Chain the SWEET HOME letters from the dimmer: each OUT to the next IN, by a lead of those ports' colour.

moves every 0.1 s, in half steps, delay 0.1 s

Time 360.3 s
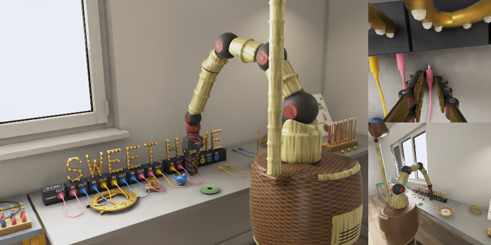C513 R510661680497600504588501548022e550506632

hold
hold
hold
hold
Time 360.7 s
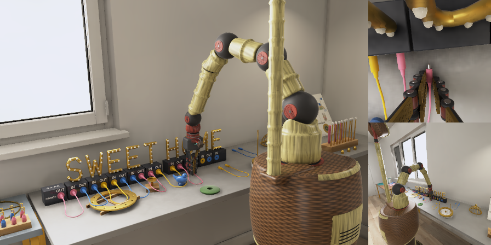C513 R509662680497600504588501548011e550506632

hold
hold
R503486500
R504474502
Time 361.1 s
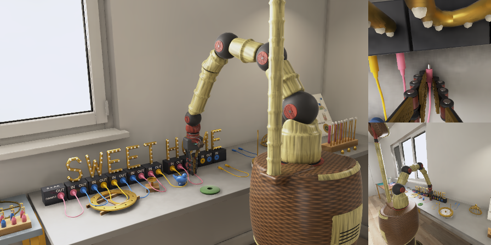C513 R510662680497600504588500548010e550506632

R504462512500496500500
R505462519500492500500
R500474526500492500500
R497488525500492500500
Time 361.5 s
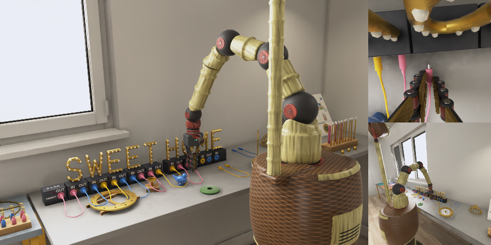C513 R510656682497600504586500551010e552503631

hold
R501498504
hold
hold
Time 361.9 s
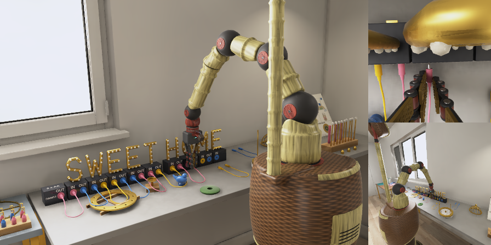C513 R509655685497600504584500554010e553504633

R500496503500498500500
R495498506499498498500
R493498511
R493498511
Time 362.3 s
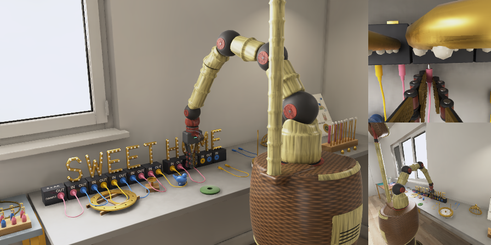C513 R509655686497600504584500554010e552504633

R497494510
R494492512
R491492515
R489490519
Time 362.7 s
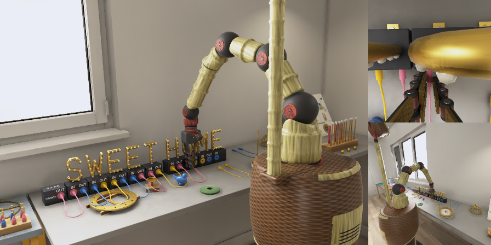C513 R508655687498600503584500555010e552505634

R488490520
R486488524
hold
hold
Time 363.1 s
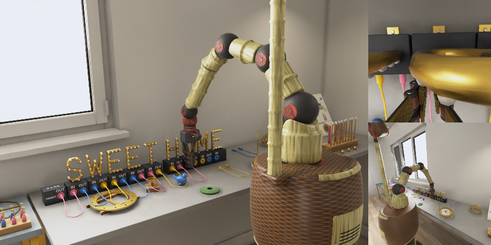C513 R507655689499600502584500554011e551507635

R495492509
R498494504
R502496499
R505496496
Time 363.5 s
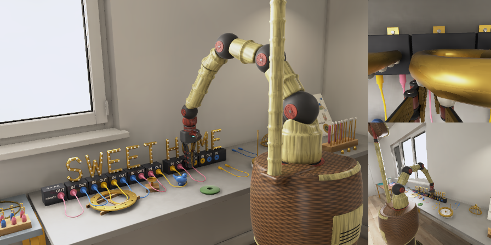C513 R507655689499600502584500555010e551507635

R505496496
hold
R505496496
hold
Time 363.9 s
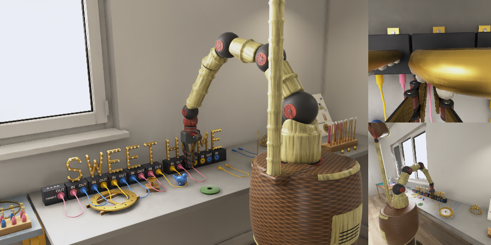C513 R507655689498600504584500554010e551506634

R505496496500500500511
hold
hold
R503496498
hold
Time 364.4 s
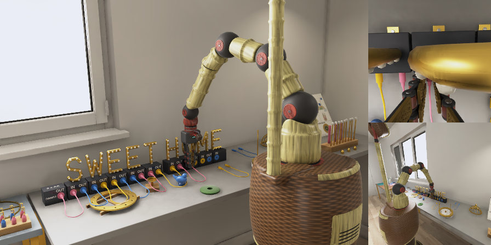C513 R507655688498600504584500554017e552505634

hold
hold
hold
R508480497
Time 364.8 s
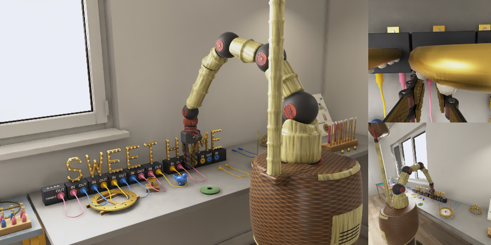C513 R507655688498600504584500554022e551506634

R518466494
R544462499
R574472501
R593482509
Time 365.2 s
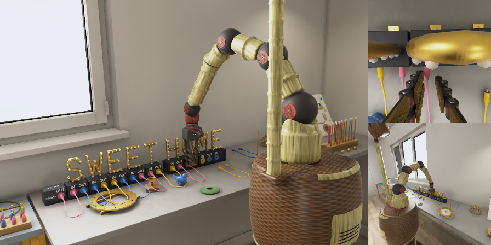C513 R511651687498600504584500554022e555501632

R601492510500500500500
R604498510
R603500509
R594504511
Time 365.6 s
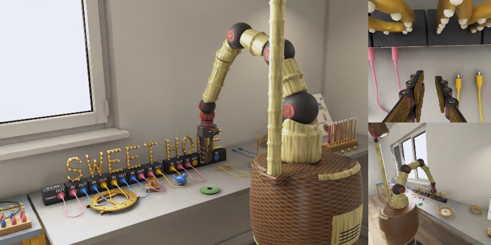C513 R530649689497600504584500555022e566496634

R583512506
R555522506502500499500
R527528502
R507520499
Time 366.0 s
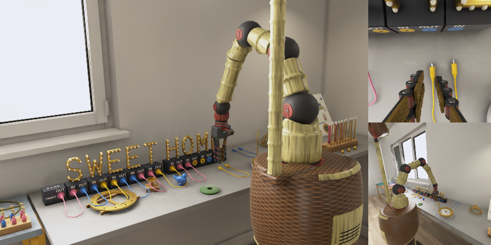C513 R547652691497600504584500554022e574495637

hold
hold
hold
hold
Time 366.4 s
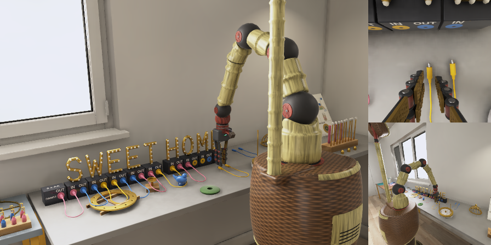C513 R547655691497600505584500555022e574497638

hold
R499498498
R499498498
hold
